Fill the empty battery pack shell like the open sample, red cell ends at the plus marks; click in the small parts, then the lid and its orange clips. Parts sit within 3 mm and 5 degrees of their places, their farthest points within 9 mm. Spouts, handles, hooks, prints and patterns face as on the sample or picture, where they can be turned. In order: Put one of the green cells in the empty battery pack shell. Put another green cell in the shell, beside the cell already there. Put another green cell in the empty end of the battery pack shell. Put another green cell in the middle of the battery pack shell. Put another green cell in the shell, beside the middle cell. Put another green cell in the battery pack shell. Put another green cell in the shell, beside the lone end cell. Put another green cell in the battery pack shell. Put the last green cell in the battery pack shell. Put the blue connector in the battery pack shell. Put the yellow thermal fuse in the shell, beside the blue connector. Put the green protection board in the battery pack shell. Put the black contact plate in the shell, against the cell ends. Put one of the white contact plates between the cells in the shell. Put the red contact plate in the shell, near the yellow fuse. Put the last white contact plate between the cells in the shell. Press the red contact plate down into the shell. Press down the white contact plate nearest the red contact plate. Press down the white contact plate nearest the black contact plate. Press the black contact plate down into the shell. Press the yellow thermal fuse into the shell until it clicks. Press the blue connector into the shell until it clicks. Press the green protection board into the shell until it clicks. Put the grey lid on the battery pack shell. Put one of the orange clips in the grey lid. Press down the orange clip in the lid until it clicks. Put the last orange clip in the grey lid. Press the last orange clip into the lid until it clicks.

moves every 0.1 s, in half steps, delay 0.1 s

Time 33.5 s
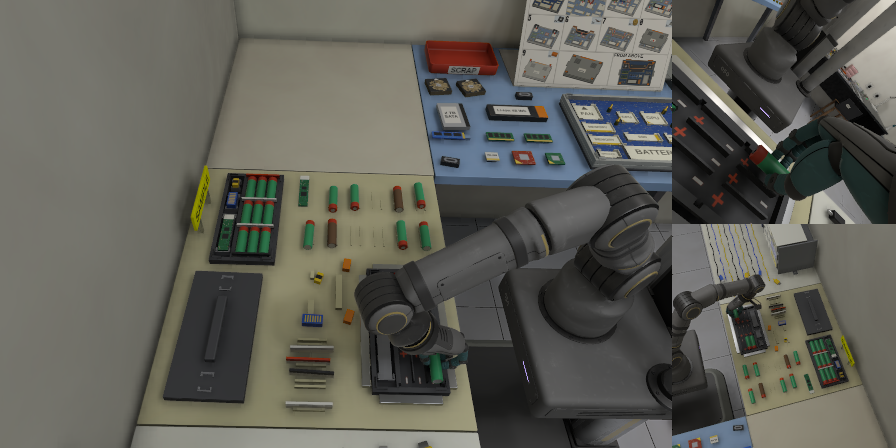C549 R548681334500600500600500498014t512525605i520552605m505552605e592611356

hold
R499508503
hold
hold
hold
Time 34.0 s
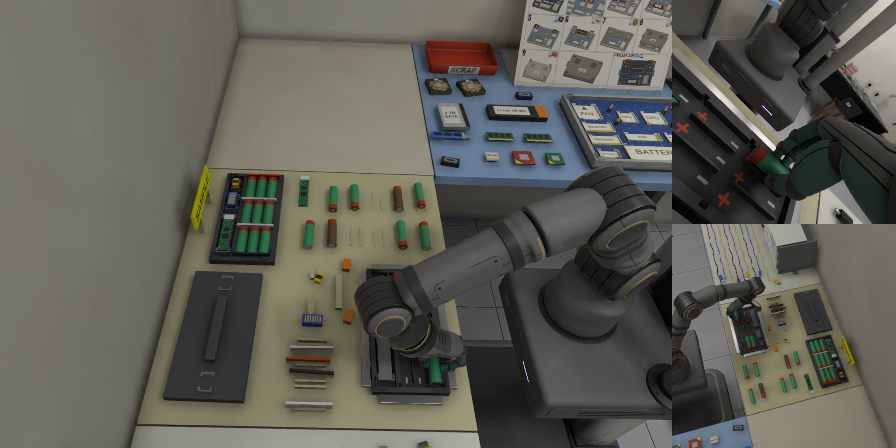C549 R548684334500600500600500497014t512525605i520552605m505552605e592612355

hold
hold
hold
Rt502511496
hold
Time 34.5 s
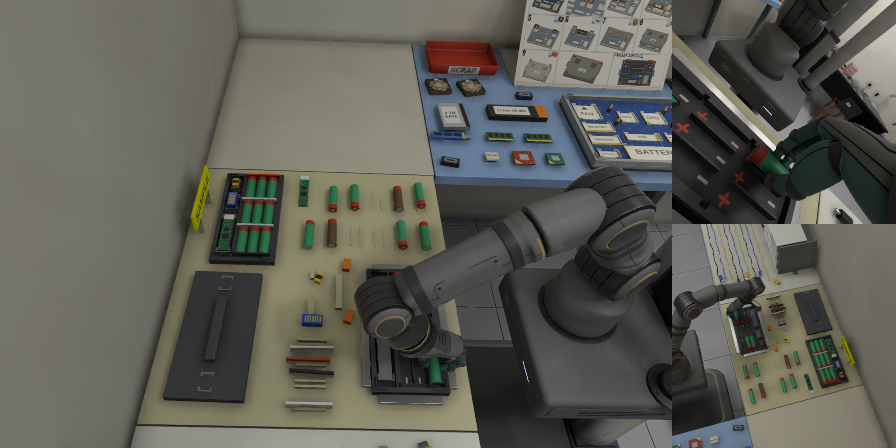C549 R548684334500600500600500497014t512525604i520552605m505552605e592612355

hold
hold
hold
hold
hold
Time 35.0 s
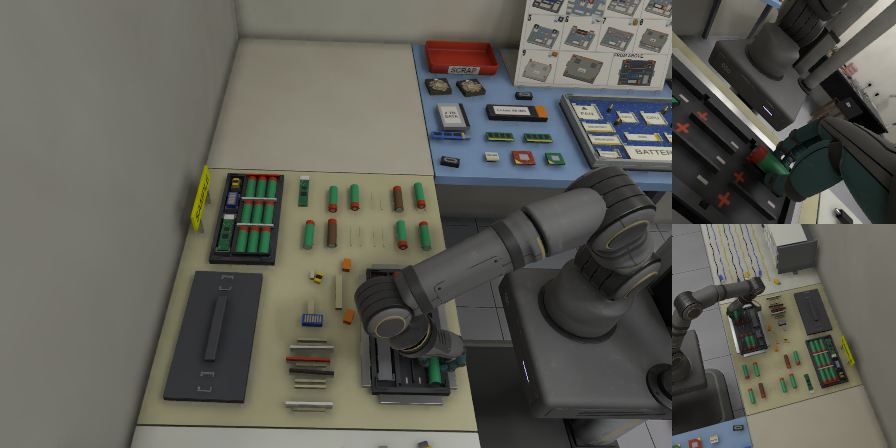C549 R548684334500600500600500497014t513525604i520552605m505552605e592612355

Rt501508498i499496499m500496499
Rt500502500i500499500m500499500
Rt500499500i500501500m500501500
Rt500499500i500501500m500502500
Rt500498500i500502500m500502500
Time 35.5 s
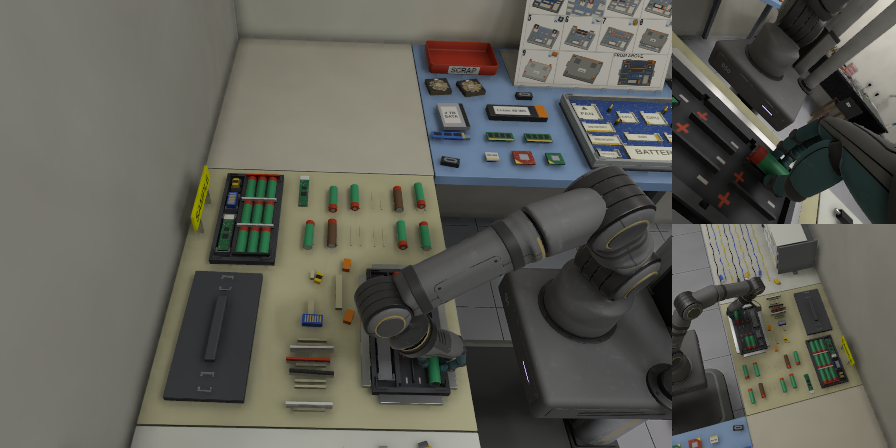C549 R548684334500600500600500497016t512524604i520553606m505553606e592612355

Rt500498500i500503500m500503500
Rt500498500i500503500m500503500
Rt500499500i500503500m500503500
Rm500503500
Ri500502500
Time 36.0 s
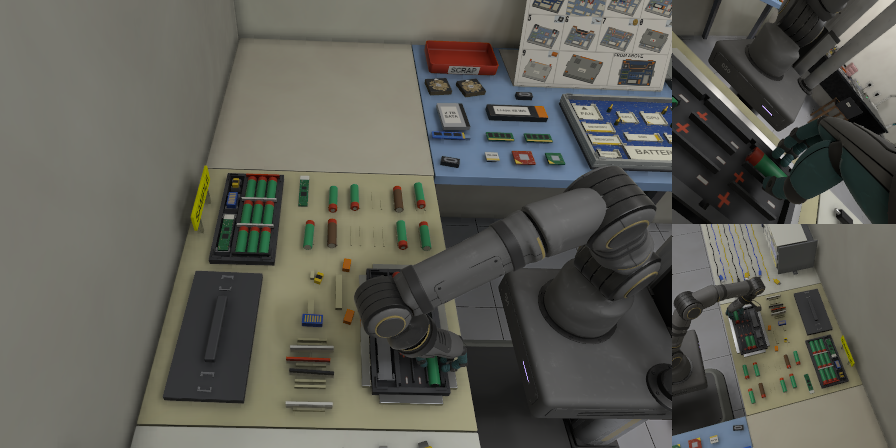C549 R548684334500600500600500497022t512522604i520556606m505557606e592612355

R501494502
R501480502t500499500
R500462506500506500500
R501452523500528500500
R504452543500556500500
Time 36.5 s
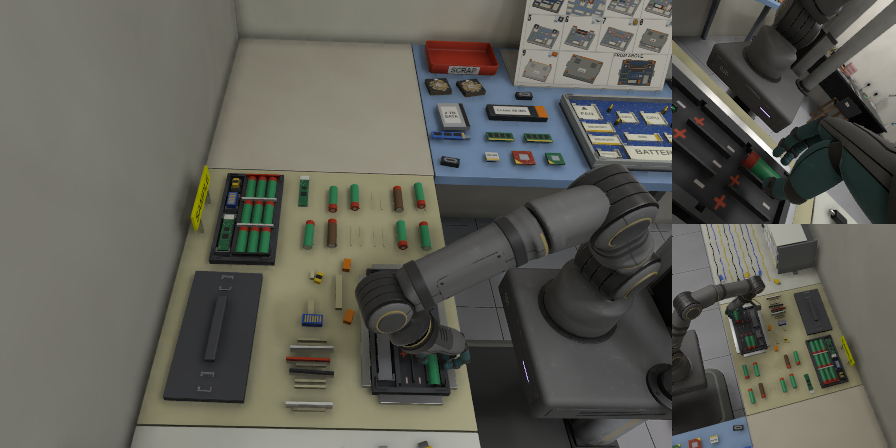C549 R548680335500600500600500496024t512521604i520558606m505558606e593611356

R507466567500584500500
R507480580500600500500
R508492588499610498500
R508498590499614498500
R509500592499614498500
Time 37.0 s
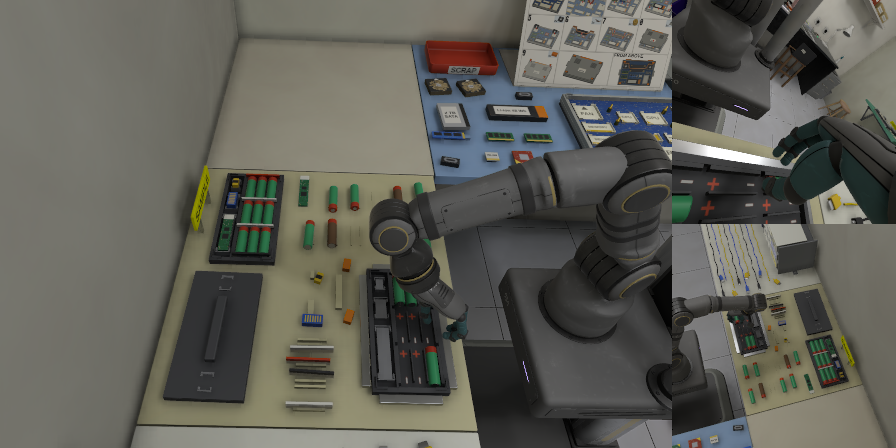C549 R550675348500600500579500438025t512521604i520558606m505558606e600605365

R509500592500614500500
R508498590500614500500
R508498590500614500500
R508500590500614500500
R508500590500614500500
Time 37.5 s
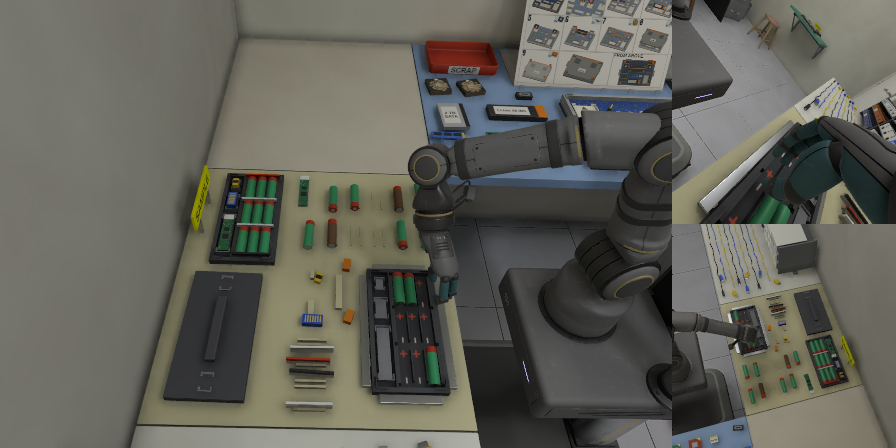C549 R552675369500600500501500400025t512521604i520558606m505558606e618599375

R508500590500614500500
R508500590500616500500
R508500590500614500500e594506511
R507500590500614500500
R507498590500614500500
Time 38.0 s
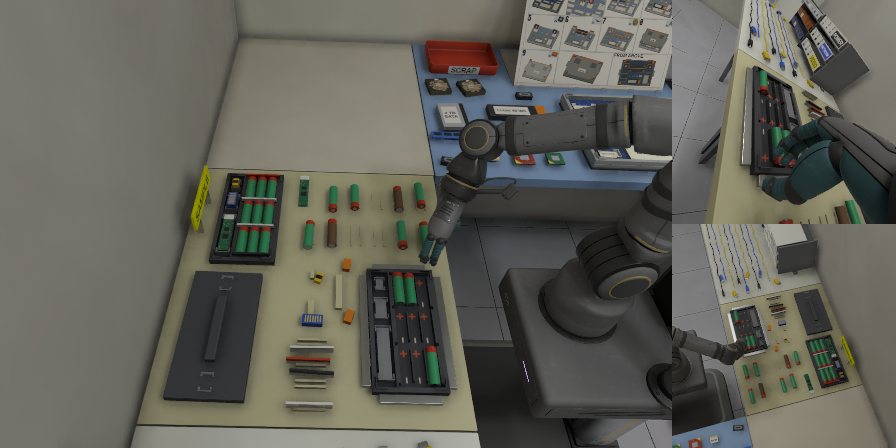C549 R553675385500600499433500425025t512521604i520558606m505558606e633599377

R508500588502614499500
R508502582502606499500
R507508571502592499500
R502522552500564500500
R501532529500538500500
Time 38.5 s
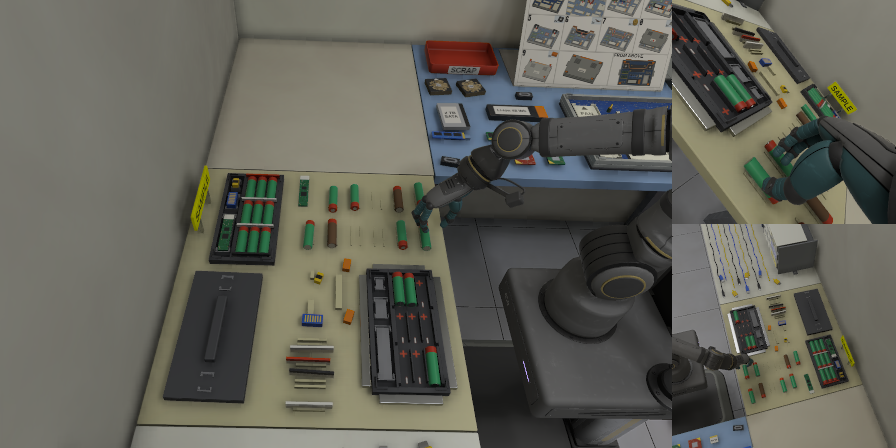C549 R555676402500600500400500490025t512521604i520558606m505558606e645601374

R500528513
R499516504
hold
hold
hold
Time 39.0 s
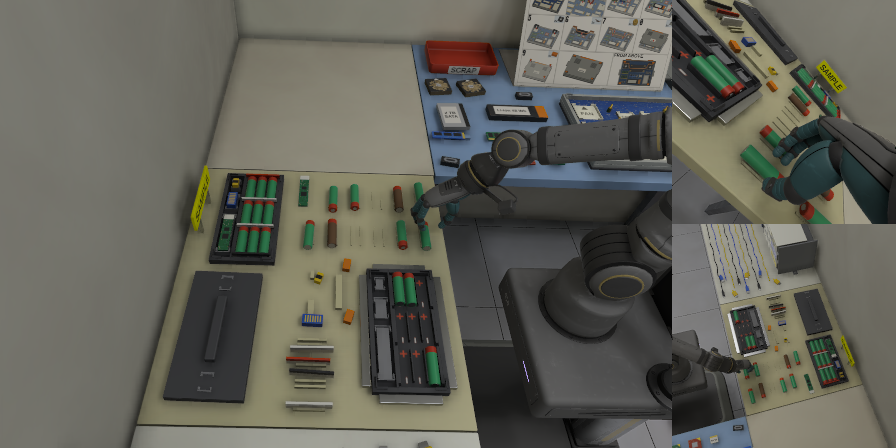C549 R555680404500600500400500502025t512521604i520558606m505558606e644601373

hold
hold
hold
hold
hold
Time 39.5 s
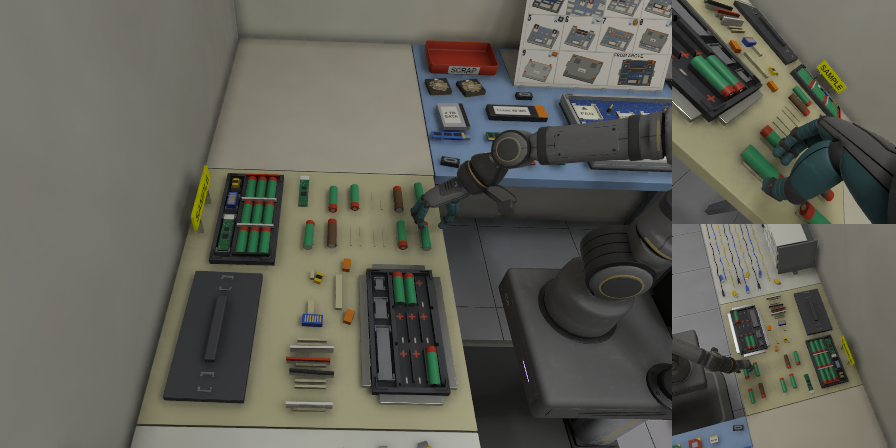C549 R555680404500600500400500501025t512521604i520558606m505558606e644601373

R491514497t500498500i500501499m500501499
R484526495500498500500t500497500i500503499m500502499
R484538495i500503500m500502500
R489538497
R496528499
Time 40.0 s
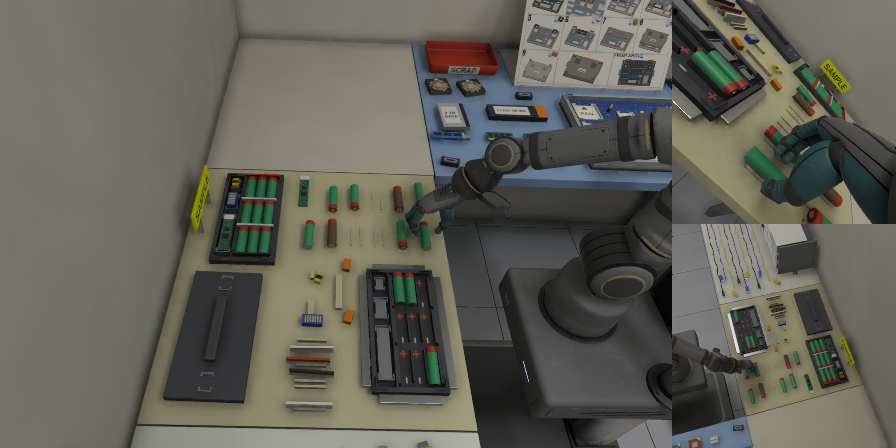C549 R553684404500600500400500501029t512519604i520561605m505560605e641600374

hold
hold
hold
hold
hold
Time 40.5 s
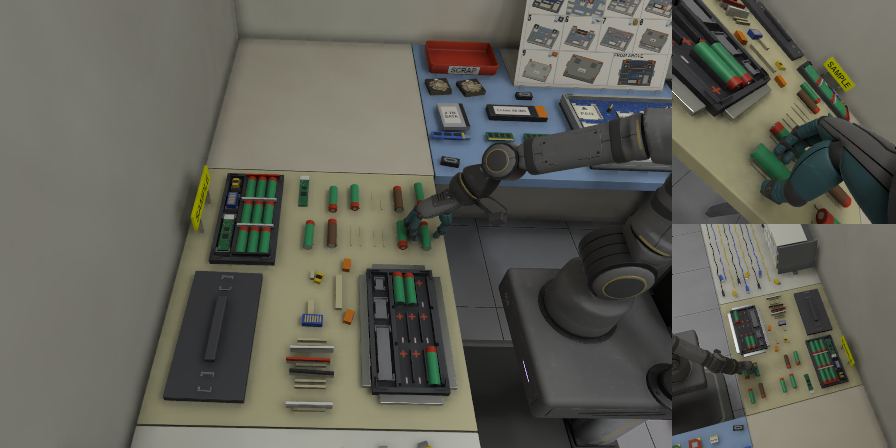C549 R553687404500600500400500500030t512518604i520561605m505560605e639600375

hold
hold
hold
Rt501502500i500498500m500497500
Rt501505500i500495500m500495500
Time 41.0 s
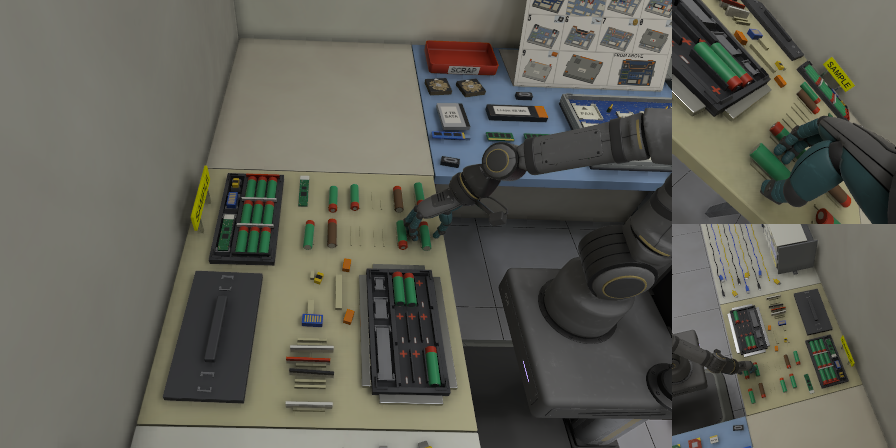C549 R553686404500600500400500500029t512518604i520561605m505560605e639600375

Ri500495500m500495500
Rt500504500i500495500m500494500
Rt500504500i500495500m500494500
Ri500495500m500494500
Rt500501500i500495500m500499500
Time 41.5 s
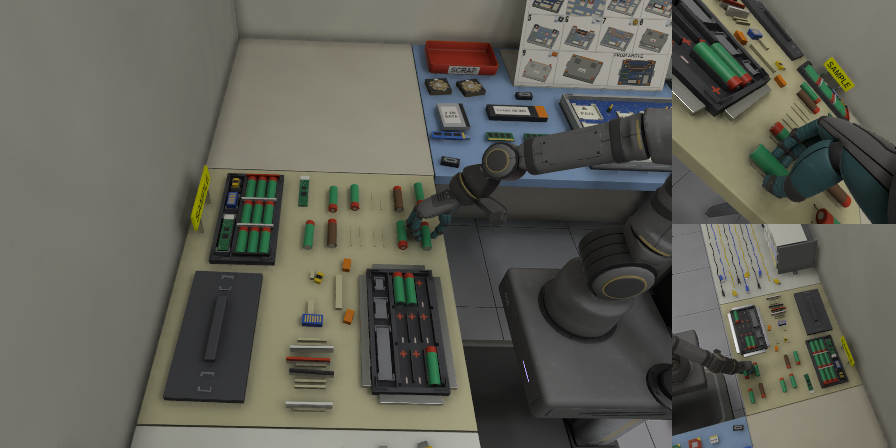C549 R553686404500600500400500500017t513524604i520554605m505553606e639600375

Rt500498500i500494500m500500499
Rt500504499i499498499m500497498
Rt501509498i499498499m500494498
R498498501t501513497i499496498m500493498
R498486501
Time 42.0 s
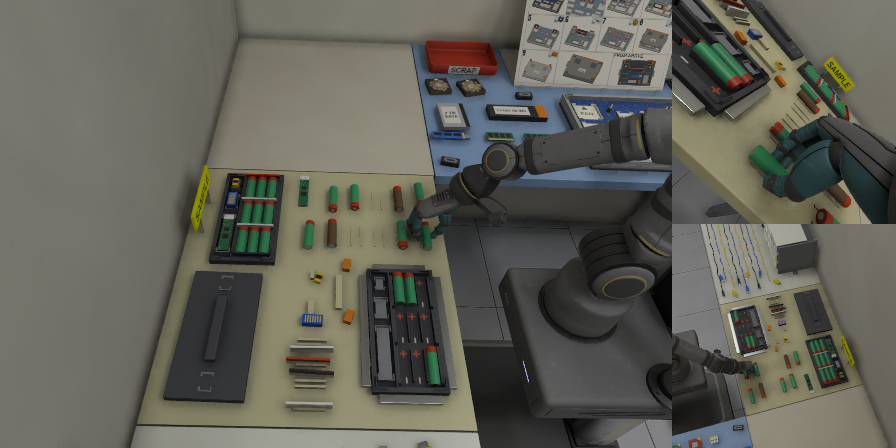C549 R553686404500600500400500500015t513524604i520551606m506551605e639600375

R497470499i499495498
R496446487
R491430467
R485440429
R477462392
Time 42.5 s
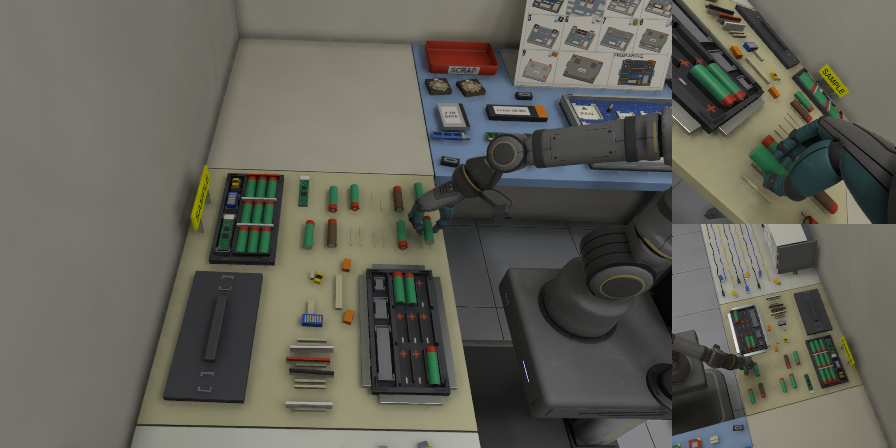C549 R552677399500600500400500500014t513525604i520551605m506551606e644601372

R472486364
R468496352
R470500350
R470500350
R471504360
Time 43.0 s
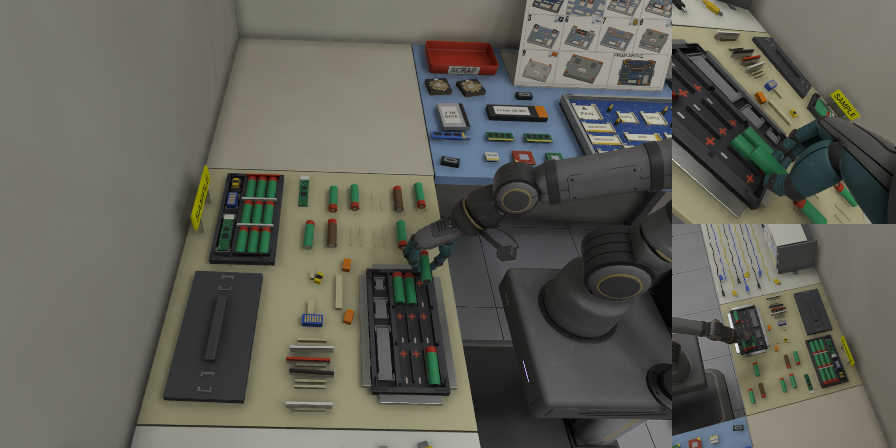C549 R547675373500600501400500501014t513525604i520551605m506551606e646602367

R474506376
R481516411
R489526447
R494532477
R498534492
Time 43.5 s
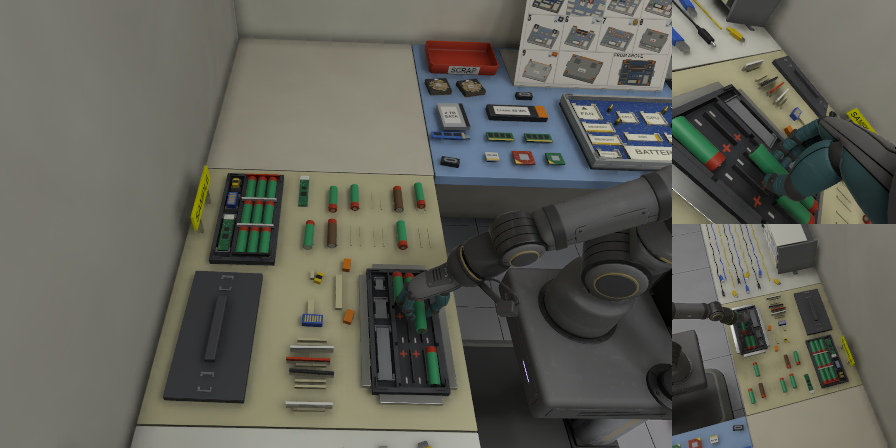C549 R543677353500600500400500501014t513525604i520551605m506551606e642601362

R497532499
R498528501
R498520501
hold
hold
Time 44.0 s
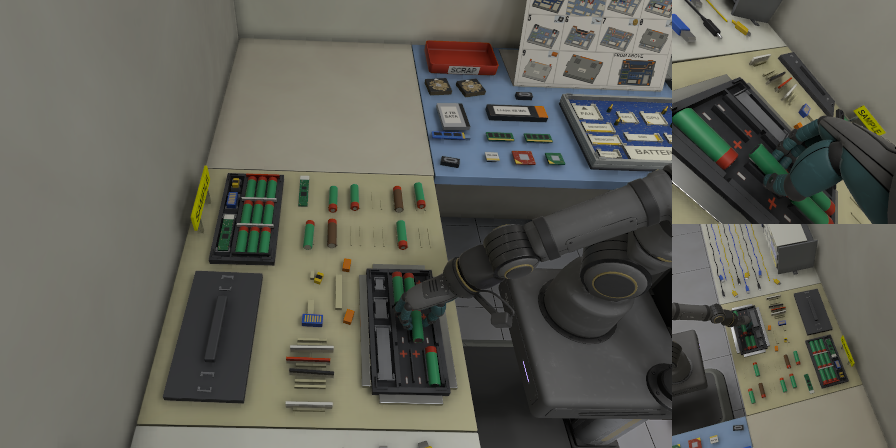C549 R542683352500600500400500500014t513525604i520551605m506551606e638600363

hold
hold
hold
hold
hold
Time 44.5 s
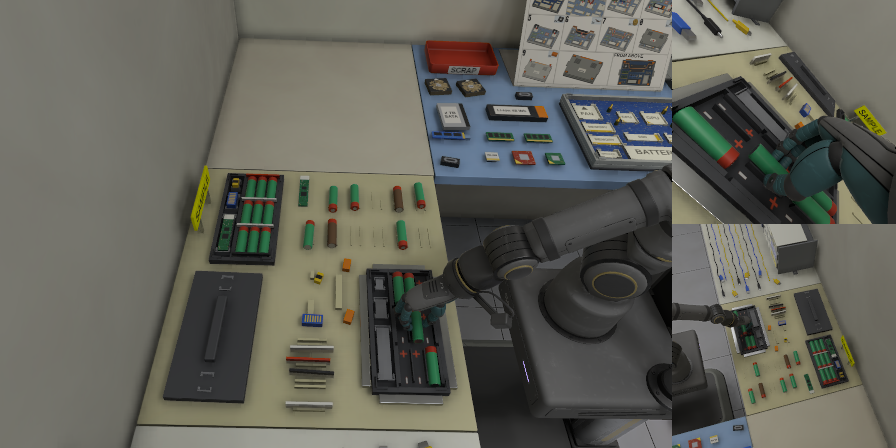C549 R543684352500600500400500500014t513525604i520551605m506551606e638600363

hold
hold
hold
hold
hold
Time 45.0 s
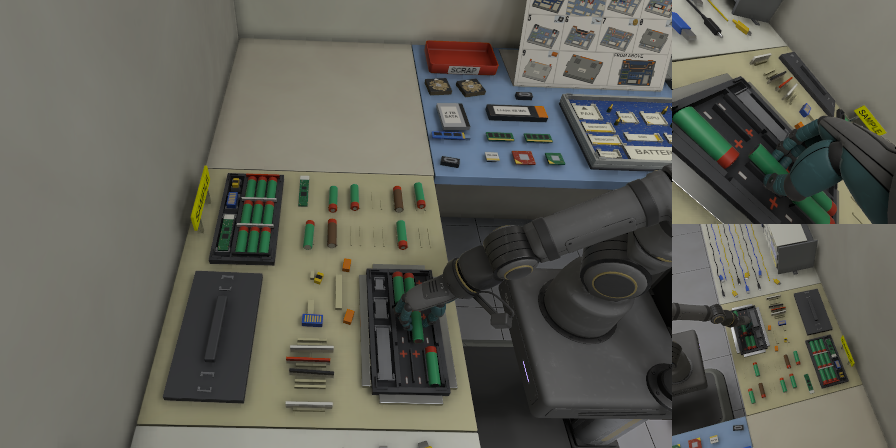C549 R543684352500600500400500500014t513525604i520551605m506551606e638600363

Ri500496499m499493497
Rt501508498i500497499m499495498
Rt500502500i500499500m500499500
Rt500499500i499501500m500501500
Rt500499500i499501500m501501500
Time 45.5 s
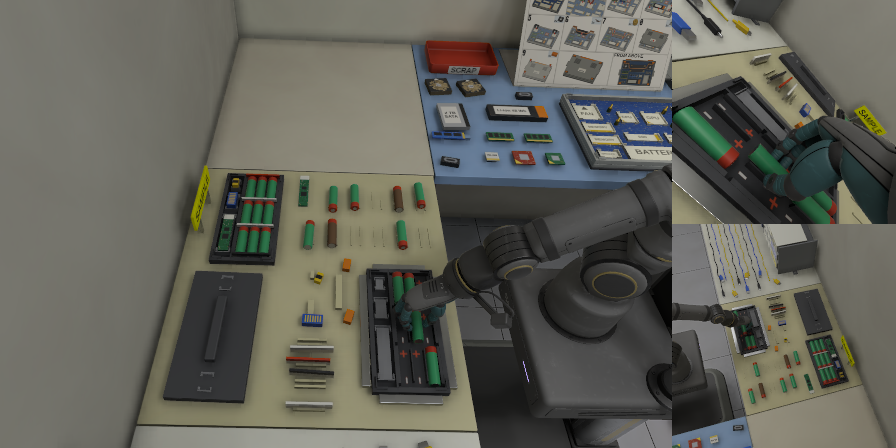C549 R543684352500600500400500500015t513524605i521552605m505551606e638600363

Rt500498500i500502500m500502500
Rt500498500i500503500m500503500
Rt500497500i500504500m500505500
Rt500499500m500505500
Ri500502500m500504500
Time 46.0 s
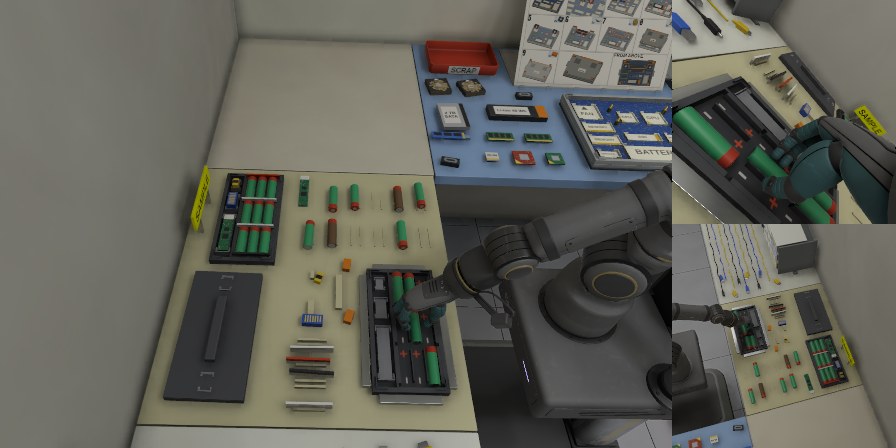C549 R543684352500600500400500500022t513521605i520555605m506555606e638600363

hold
R498496501i500501500
R498482501
R494466506
R478454524
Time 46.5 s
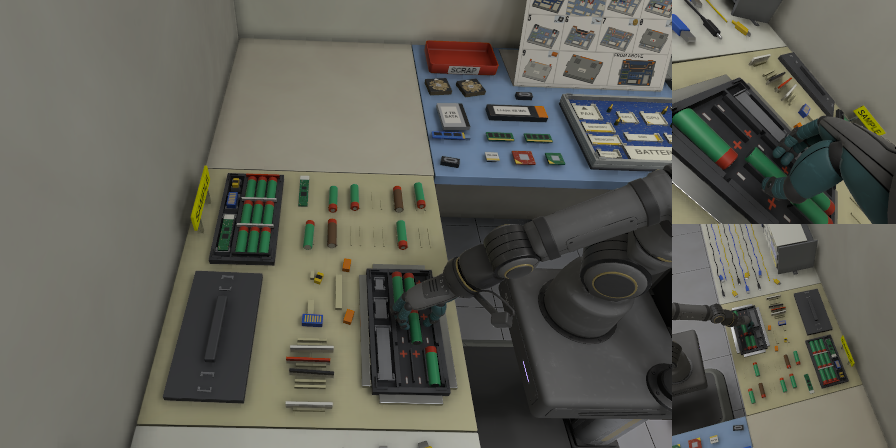C549 R542681352500600500400500500024t513521605i520557605m506558606e639600363

R457450548
R429464578499502498500m500499500
R408480600
R398494613502504499500
R393500617
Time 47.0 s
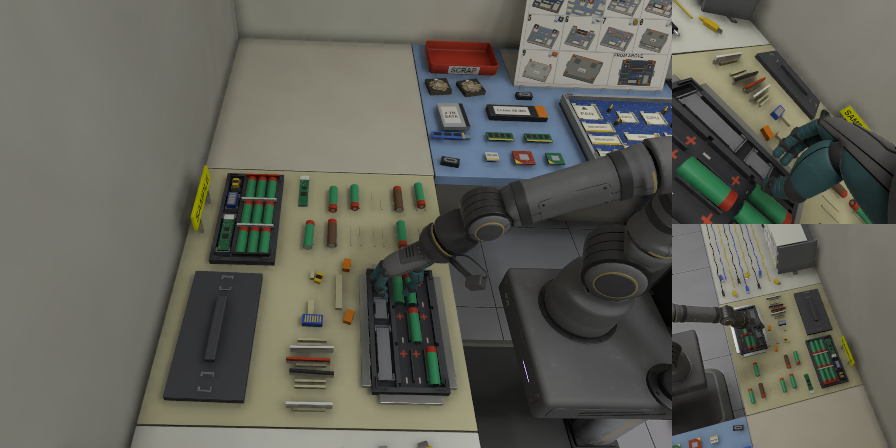C549 R531675365501600499400501501024t513521605i520557605m506557606e632599367

R394502619501504502500
R394502619501504502500
R394502619501504502500
R394502615501504502500e405538569
R402506606501504502500
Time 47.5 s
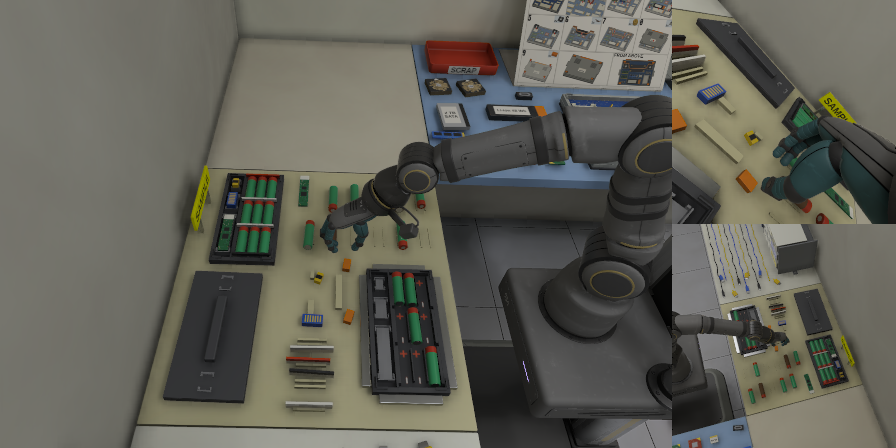C549 R509675388501600500400501503024t513521605i520557605m506557606e610601379

R418512590
R446522560
R471530533
R489524510
hold
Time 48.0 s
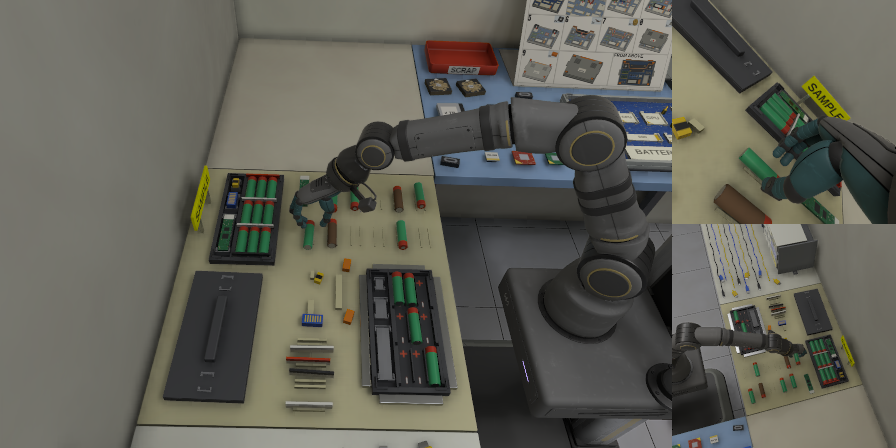C549 R496679403500600500400500505024t513521605i520557605m506557606e596609389

hold
hold
R500500500
hold
hold
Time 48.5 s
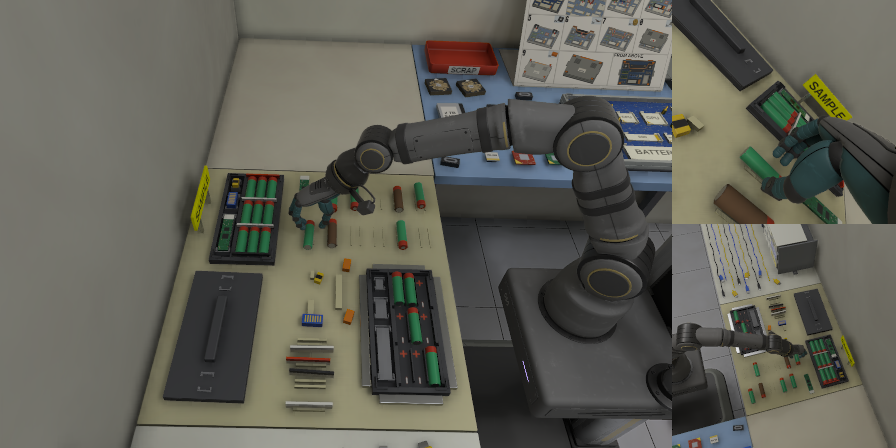C549 R496680403500600500400500505024t513521605i520557605m506557606e596609390

hold
hold
hold
hold
R493514498t500497500i500503500m500503500
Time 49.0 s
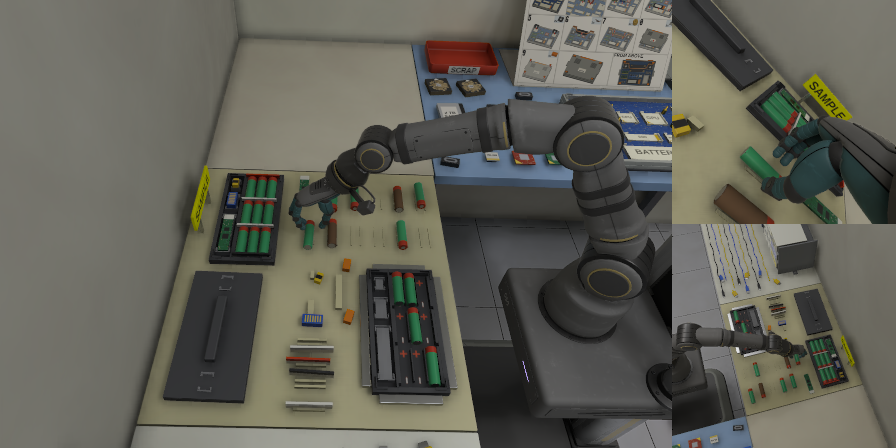C549 R496680403500600500400500505024t513521605i520557605m506557606e596609390

R487526498500498500500
R487536498
R491536499
R497526499
R500514500
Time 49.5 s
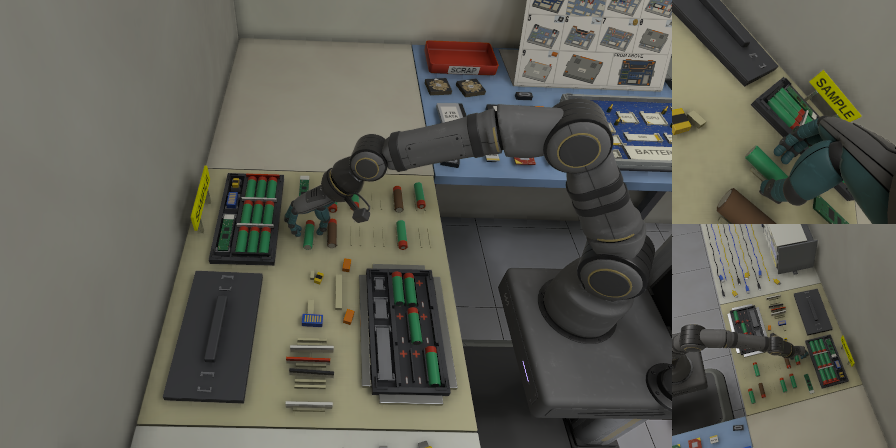C549 R494685402500600500400500504030t512518605i520560605m506560606e593611391

hold
hold
hold
hold
hold
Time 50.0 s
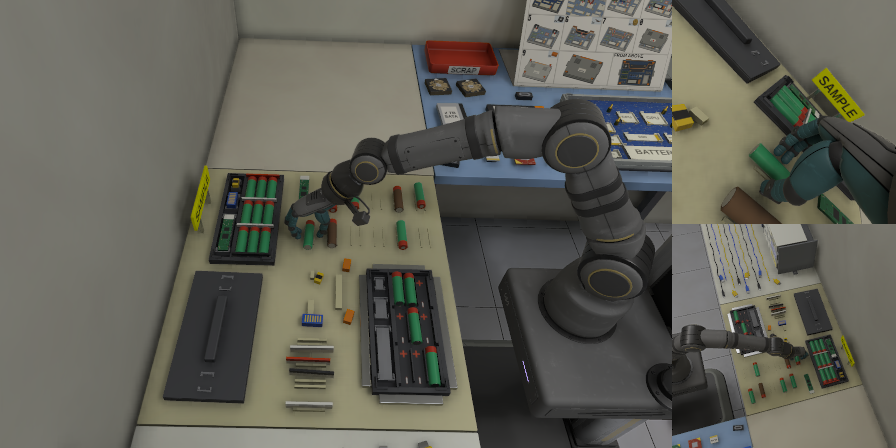C549 R494686402500600500400500504030t512518605i520560605m506560606e593612391

Rt500503500i500499500m500499500
Rt500507500i500495500m500494500
hold
Rt500506500i500495500m500494500
Rt500505500i500495500m500494500
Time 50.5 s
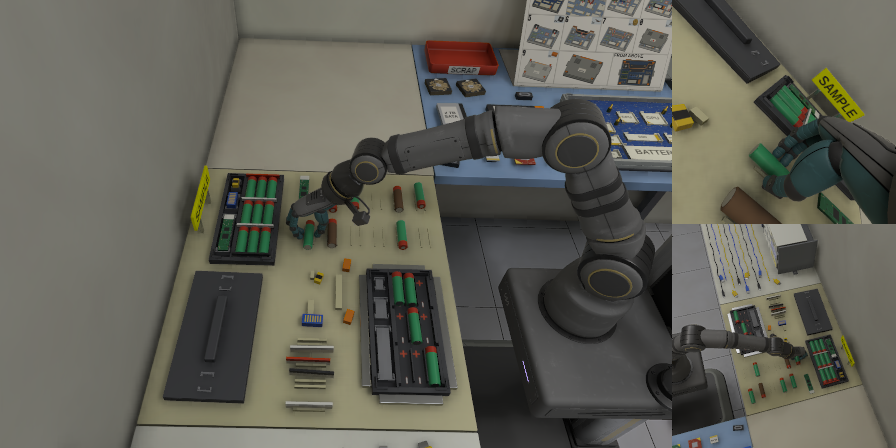C549 R494686402500600500400500504019t513524605i520556605m506555606e593612391

Rt500505500i500495500m500494500
Rt500501499i500495500m500499499
Rt500505498i500499499m499497498
Rt501509497i499498499m499496498
Rt501514496i499496498m499494497
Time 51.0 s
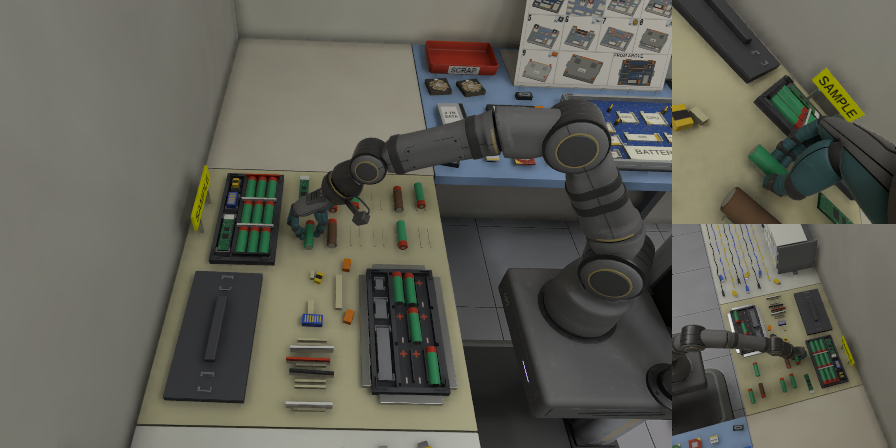C549 R494686402500600500400500504015t512525605i520552605m505552605e593612391

Rm500493498
R498490501
R498474501
R506452492i499495499
R518432479500498500500
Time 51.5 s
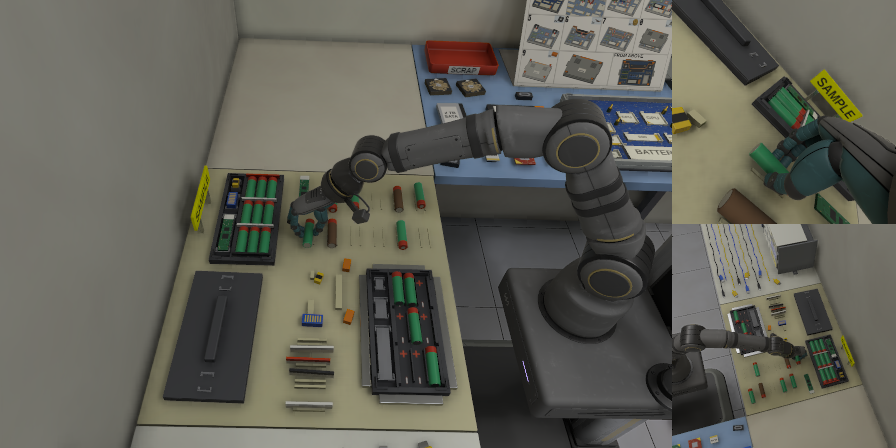C549 R494683402500600500400500504014t513526604i520553605m506552606e593611390

R541434453
R567454423
R586478398499498498500
R595492387
R598498382499496498500
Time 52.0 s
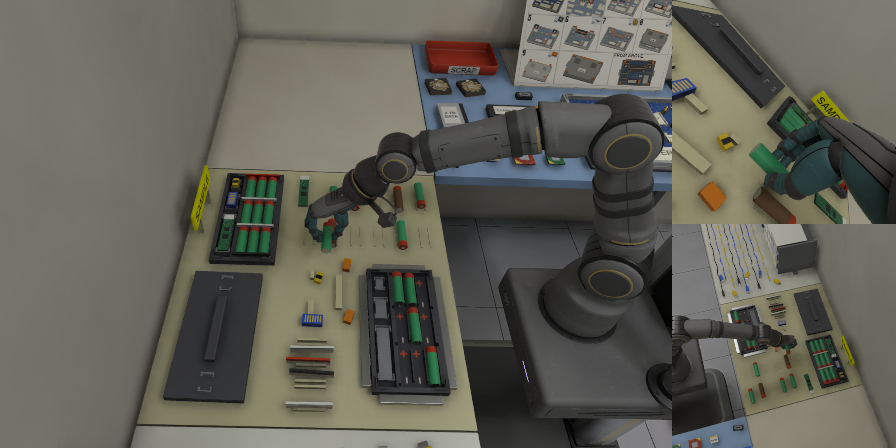C549 R505675389500600500400500503014t513526604i520553605m506552606e604604383

R600500383
R600500383
R600500383500498500500
R594502389
R585504400499498498500
